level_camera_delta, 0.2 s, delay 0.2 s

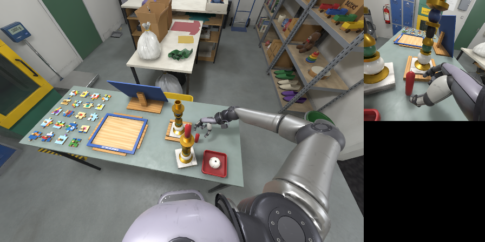R 101 610 327, -35 82 -46, -80 0 60, 35, tips 12 7 104, 13 72 106, 5 37 62, -8 34 55. Base. Head -5 57. Camera 680, 0 84 55, 100 0 0

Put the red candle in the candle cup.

R485513480500500500484t500512501i500489500m500500499r499500500 B500500500 E501499
